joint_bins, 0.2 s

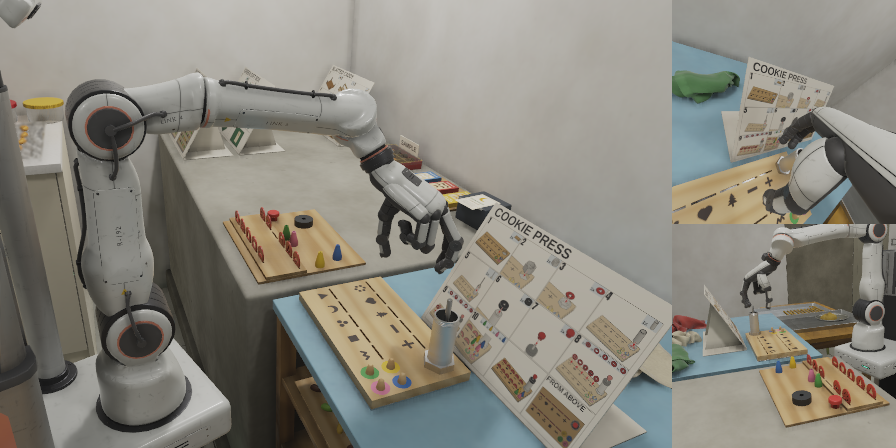R joints 13 -7 106 -52 69 42, 536 -207 1016, 0 -2 -100, 46 -89 2, 90, tips 21 12 177, 33 122 178, 9 125 178, -14 57 94, -30 55 84. Torso joints 356. Base. Camera -196 -792 1520, 60 67 -44, 76 -65 6

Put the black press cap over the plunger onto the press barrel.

110 125 130 128 128 128 135 128 130 128 128 125 128 128 122 128 128 128 128 128 128 128 128 128 128 128
